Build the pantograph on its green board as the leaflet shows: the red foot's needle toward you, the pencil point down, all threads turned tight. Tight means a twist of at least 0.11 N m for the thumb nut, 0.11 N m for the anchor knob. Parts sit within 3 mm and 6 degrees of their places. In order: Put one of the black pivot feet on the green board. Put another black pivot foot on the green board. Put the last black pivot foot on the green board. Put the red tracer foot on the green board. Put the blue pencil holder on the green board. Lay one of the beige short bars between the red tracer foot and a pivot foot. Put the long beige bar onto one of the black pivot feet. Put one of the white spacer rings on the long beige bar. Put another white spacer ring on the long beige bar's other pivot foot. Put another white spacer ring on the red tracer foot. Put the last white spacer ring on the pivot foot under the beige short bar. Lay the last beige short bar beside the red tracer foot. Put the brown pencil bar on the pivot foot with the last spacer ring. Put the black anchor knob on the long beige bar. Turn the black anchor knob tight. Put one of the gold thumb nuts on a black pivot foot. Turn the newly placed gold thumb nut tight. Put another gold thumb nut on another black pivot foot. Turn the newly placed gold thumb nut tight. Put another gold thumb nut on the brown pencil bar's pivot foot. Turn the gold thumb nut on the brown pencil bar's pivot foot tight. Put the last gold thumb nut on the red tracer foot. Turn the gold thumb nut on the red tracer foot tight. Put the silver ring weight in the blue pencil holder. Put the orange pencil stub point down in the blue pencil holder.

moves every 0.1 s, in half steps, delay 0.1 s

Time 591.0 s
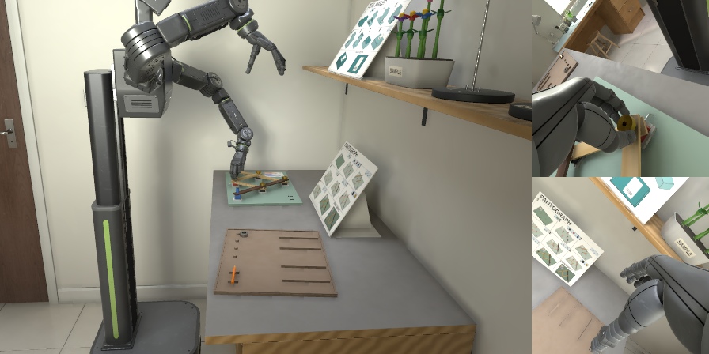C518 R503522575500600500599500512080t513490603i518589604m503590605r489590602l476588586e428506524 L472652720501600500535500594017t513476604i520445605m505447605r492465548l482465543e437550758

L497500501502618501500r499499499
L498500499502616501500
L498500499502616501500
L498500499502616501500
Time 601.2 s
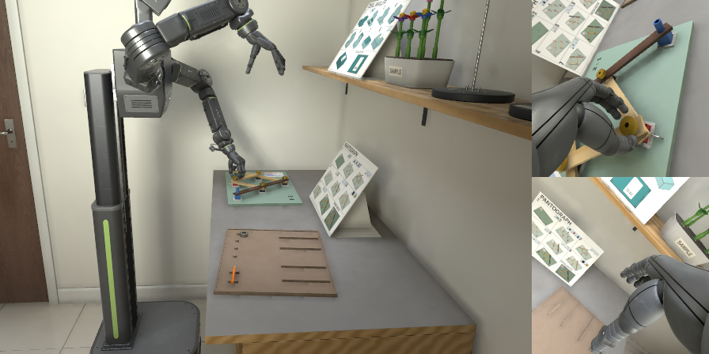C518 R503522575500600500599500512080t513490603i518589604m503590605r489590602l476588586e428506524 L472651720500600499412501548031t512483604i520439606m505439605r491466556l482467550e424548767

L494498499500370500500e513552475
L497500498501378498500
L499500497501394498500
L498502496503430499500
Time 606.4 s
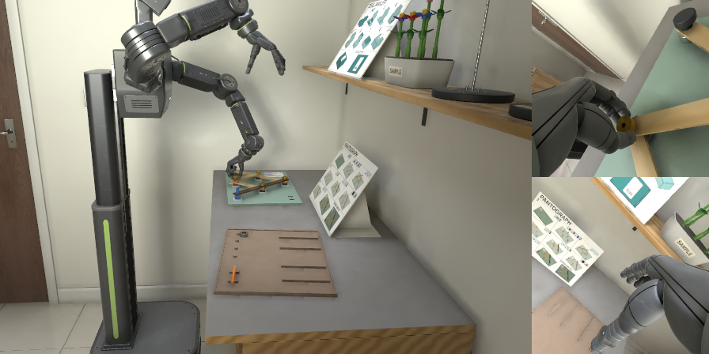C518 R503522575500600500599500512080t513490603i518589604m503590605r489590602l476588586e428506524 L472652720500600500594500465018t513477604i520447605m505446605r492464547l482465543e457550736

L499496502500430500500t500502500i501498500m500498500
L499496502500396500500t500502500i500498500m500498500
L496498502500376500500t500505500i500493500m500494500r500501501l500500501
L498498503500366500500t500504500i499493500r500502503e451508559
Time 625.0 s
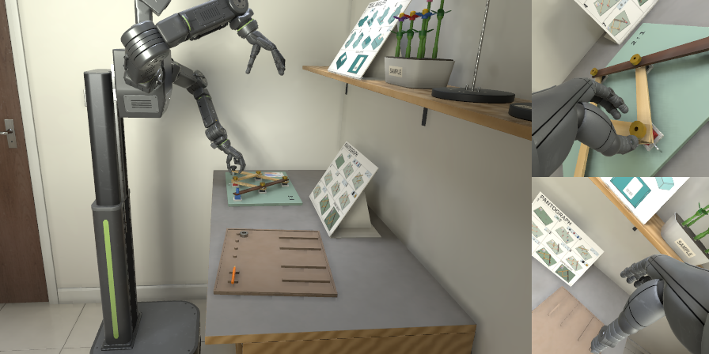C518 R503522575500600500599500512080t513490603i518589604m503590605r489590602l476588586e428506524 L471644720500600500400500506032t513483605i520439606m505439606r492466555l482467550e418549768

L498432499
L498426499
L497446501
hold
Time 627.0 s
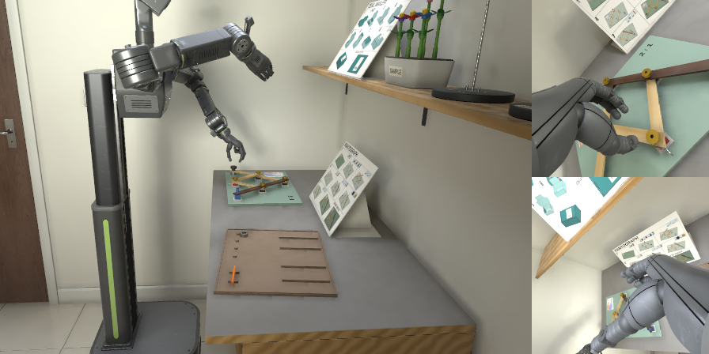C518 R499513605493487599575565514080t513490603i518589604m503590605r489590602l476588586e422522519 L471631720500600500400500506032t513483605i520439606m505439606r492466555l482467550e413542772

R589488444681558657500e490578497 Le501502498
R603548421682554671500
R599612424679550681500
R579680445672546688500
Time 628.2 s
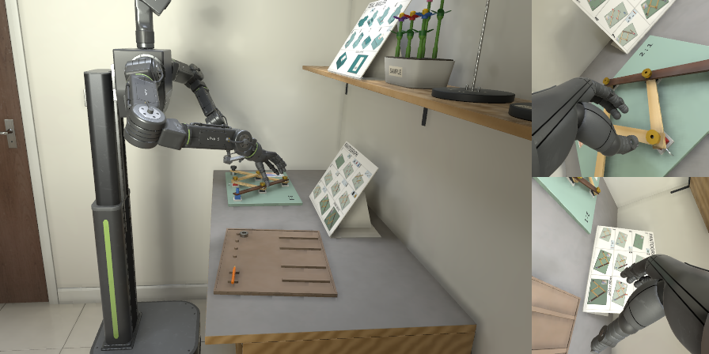C518 R510614585543590493540488591080t513490603i518589604m503590605r489590602l476588586e425557525 L472631720500600500400500506032t513483605i520439606m505439606r492466555l482467550e413542772

R398614519515512569500e508524514
R425574516511508548500e506518510
R454540510506504529500
R479516504
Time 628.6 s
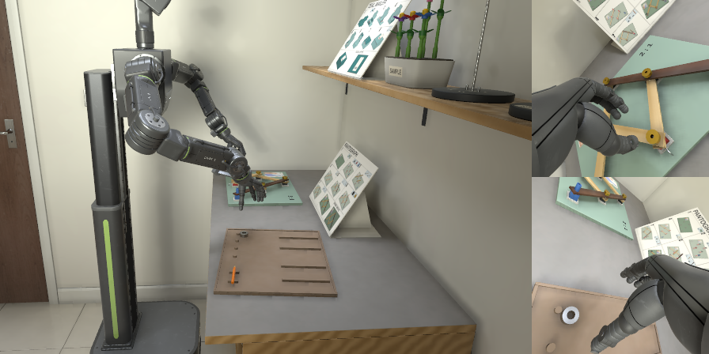C518 R492635588503600499549499587080t513490603i518589604m503590605r489590602l476588586e426562527 L471631720500600500400500506032t513483605i520439606m505439606r492466555l482467550e413542772

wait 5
R497498501
hold
hold
R498508499500502500500
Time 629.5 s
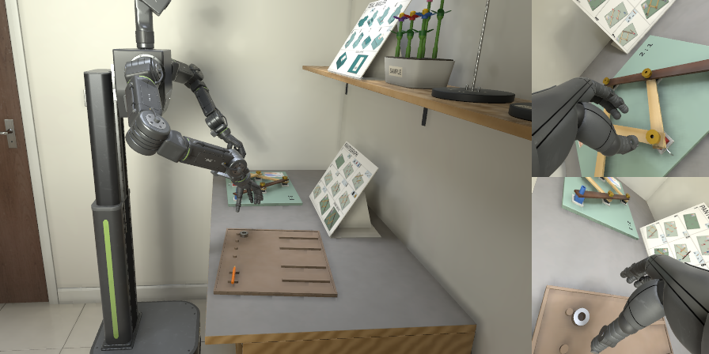C518 R490636589500600500549500587080t513490603i518589604m503590605r489590602l476588586e426562528 L471631720500600500400500506032t513483605i520439606m505439606r492466555l482467550e413542772

R496516500
R496516500
hold
hold
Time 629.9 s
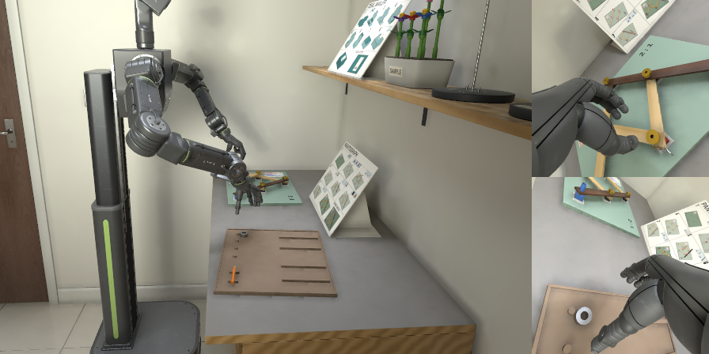C518 R490638589500600500550500586080t513490603i518589604m503590605r489590602l476588586e426563528 L471631720500600500400500506032t513483605i520439606m505439606r492466555l482467550e413542772

hold
R498500499
R498508499e500512500 L498510499e505508499
R498526499e500528500 L498526499e505524499
R497544501e501546503 L498544499e505542499
R499554502e501554503 L497554501e503552499
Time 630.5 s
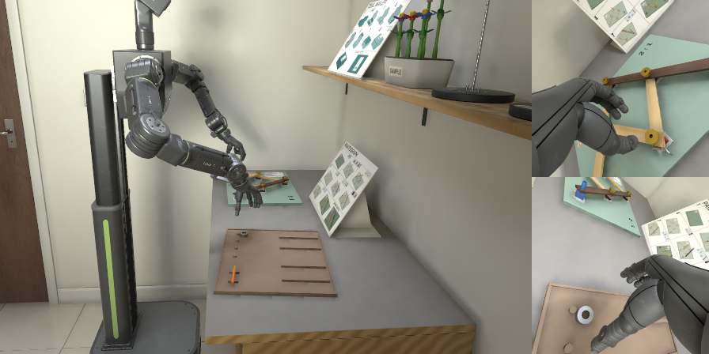C518 R490640589500600500550500586080t513490603i518589604m503590605r489590602l476588586e426565528 L472633720500600500400500506032t513483605i520439606m505439606r492466555l482467550e414544772

R499556502e501556503 L497556501e503554499
R498548499e500550500 L497548501e500550500
R498530499e499536497 L497532501e497538501
hold
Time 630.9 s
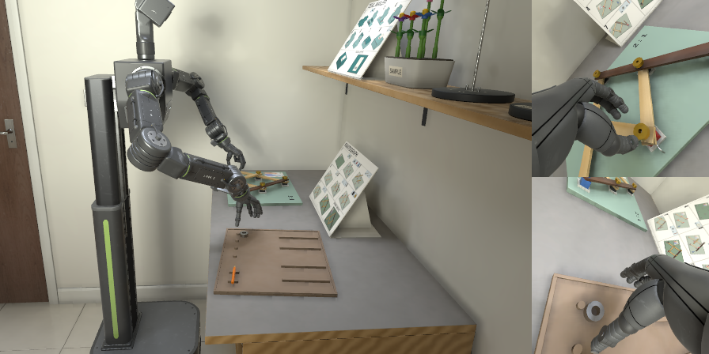C518 R490651589500600500550500586080t513490603i518589604m503590605r489590602l476588586e426576528 L471644720500600500400500506032t513483605i520439606m505439606r492466555l482467550e414555772

L498502499
hold
hold
hold
hold
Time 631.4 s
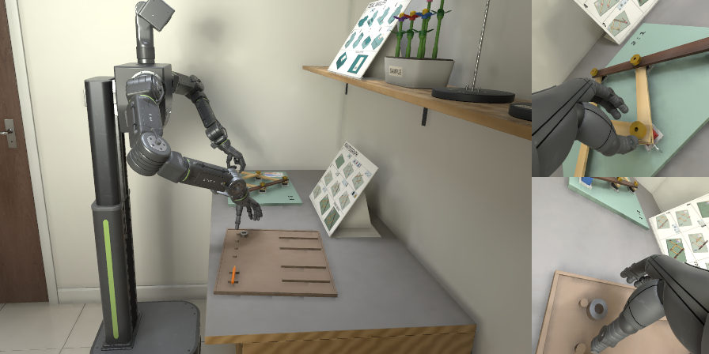C518 R490652589500600500550500586080t513490603i518589604m503590605r489590602l476588586e426577528 L472645720500600500400500506032t513483605i520439606m505439606r492466555l482467550e414555772

Ri501500500r500493501l500499501
Rm501500500r500468497l501483506
Ri502500500m502500500r501447476l505456499
Rr502455458l506447476
Rr501477462l504465460
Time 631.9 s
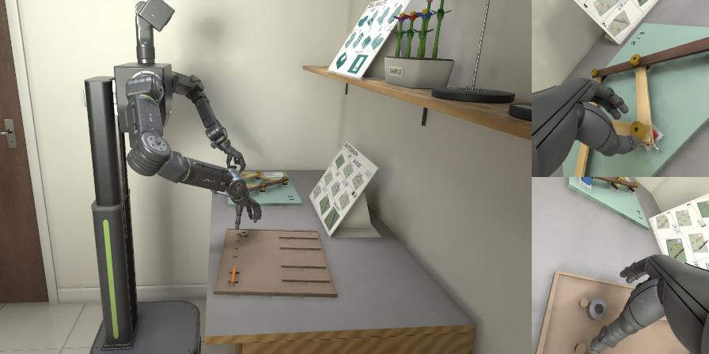C518 R490652589500600500550500586080t513490603i519589604m505590605r491545590l480556590e426577528 L472645720500600500400500506032t513483605i520439606m505439606r492466555l482467550e414555772

Rr501495479l501488468
Rr500500491l500500485
Rr500500496l501500498
Rt500505501i500492501m500494500r500500497l500501497
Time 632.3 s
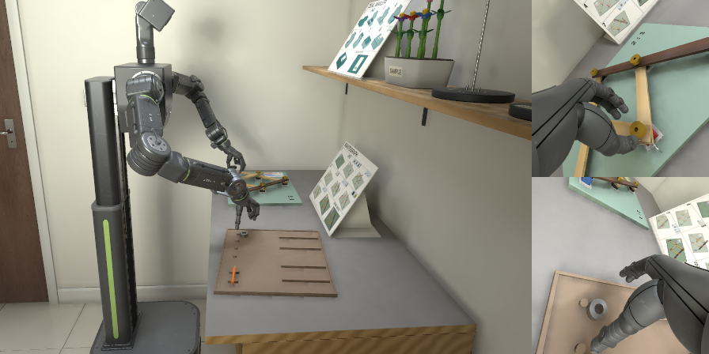C518 R490652589500600500550500586080t513489603i520589604m505590605r491533558l482532552e426577528 L472645720500600500400500506032t513483605i520439606m505439606r492466555l482467550e414555772

Rt500511501i500486501m500489500l500501498
Rt500511501i500486501m500488500
Rt500512500i500489500m500488500
Rt500512500i500489500m500488500
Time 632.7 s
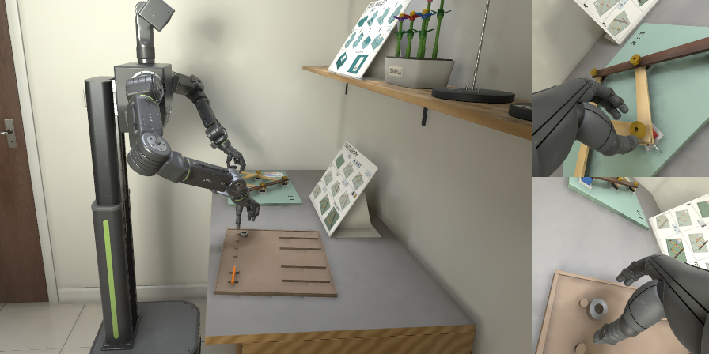C518 R490652589500600500550500586063t513500605i520575606m505578605r491533556l482533550e426577528 L472645720500600500400500506032t513483605i520439606m505439606r492466555l482467550e414555772

Rt500512500i500497500m500489500
Rt500505500i500496500m500495500
Rt500504500i500497500m500496500
Rt500509499i500494499m500496499r500501499l501500499
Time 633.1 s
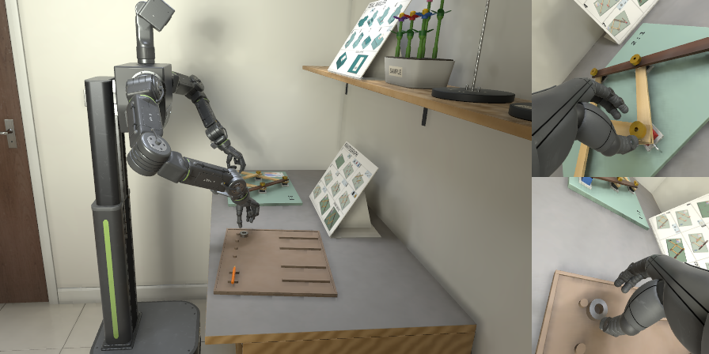C518 R490652589500600500550500586043t513511605i520567606m505567605r491533556l482533550e426577528 L472645720500600500400500506032t513483605i520439606m505439606r492466555l482467550e414555772

Rt500501500i500499500m500498500l501500500
Rt500506499i500497499m500496499
Rt500497500i500501500m500501500
R496514500i500501500
R493538500
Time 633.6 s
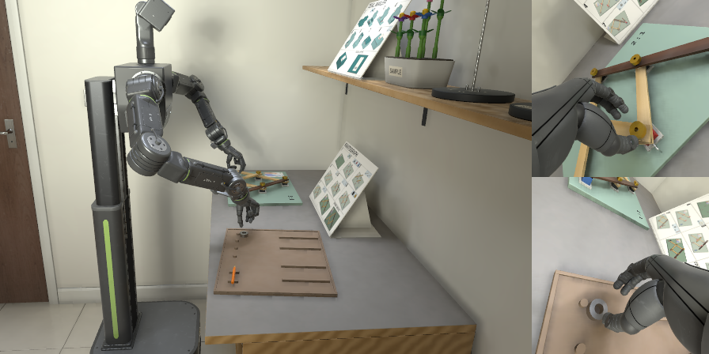C518 R490652589500600500550500586033t513517604i520563605m505563605r491534555l482533550e426577528 L472645720500600500400500506032t513483605i520439606m505439606r492466555l482467550e414555772

R491552499501498498500
R493550500
R496534500
R498518499500500500500
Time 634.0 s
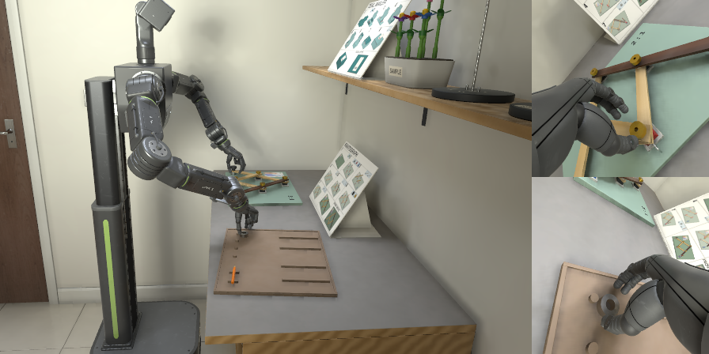C518 R489659589500600500549500587038t513514604i520565605m505565605r491534555l482533550e425581531 L472645720500600500400500506032t513483605i520439606m505439606r492466555l482467550e414555772

hold
hold
hold
Rt500503500i500497500m500498500
Rt500505500i500495500m500496500
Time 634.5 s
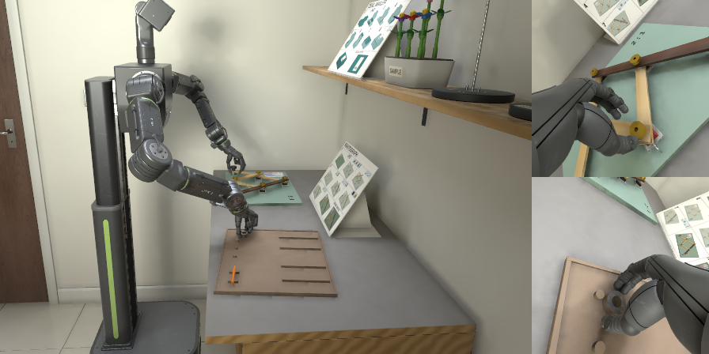C518 R489662589500600500550500587038t513514604i520565605m505565605r491534555l482533550e425582531 L472645720500600500400500506032t513483605i520439606m505439606r492466555l482467550e414555772

hold
Rt500504500i500495500m500496500
Rt500503500i500495500m500496500
Rt500503500i500495500m500496500
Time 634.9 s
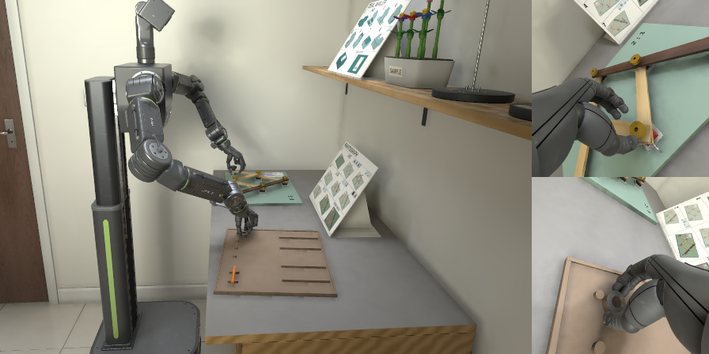C518 R489662589500600500549500587028t513519604i520559605m505560605r491534555l482533550e425582531 L472645720500600500400500506032t513483605i520439606m505439606r492466555l482467550e414555772

Rt500503500i500495500m500496500
Rt500499500i500501500m500496500
Ri500501500m500498500
Rt500506499i500496499l500500499
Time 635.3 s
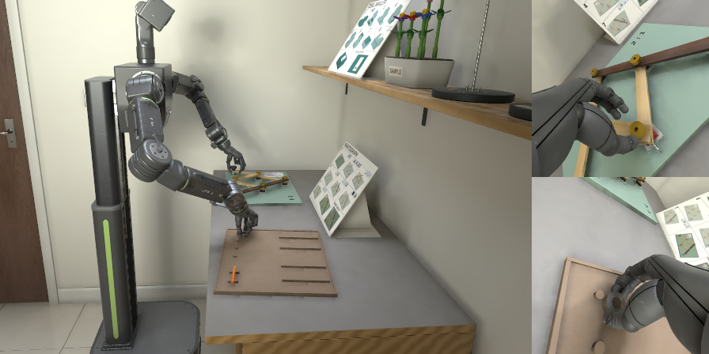C518 R489662589500600500549500587026t513518604i520557605m505556605r491534555l482533550e425582531 L472645720500600500400500506032t513483605i520439606m505439606r492466555l482467550e414555772

Rt501513498i499493499m500497499r500500498l500500498
Rt500510498i499495499m500498499
R497496501t500510498i499495499m500497499r500500498l501500498
R497482501m500496498r500500498l501500498
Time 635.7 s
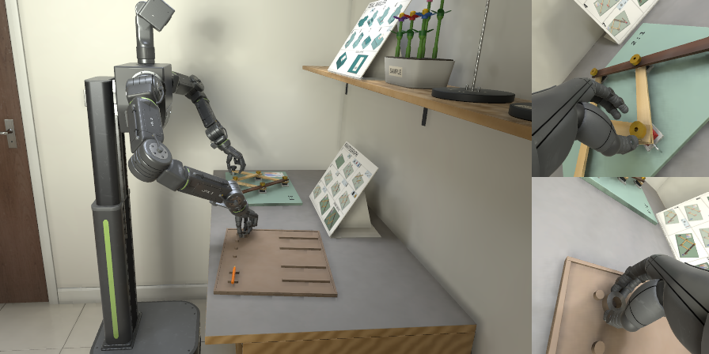C518 R489662589500600500549500587022t513521604i520555606m505557605r492534554l482533548e425582531 L472645720500600500400500506032t513483605i520439606m505439606r492466555l482467550e414555772

R498466499t501510498r500500498
R498450499i499494498r500500498l500500498
R498444499r500500498l500500498
R497458501t501511497r500500498
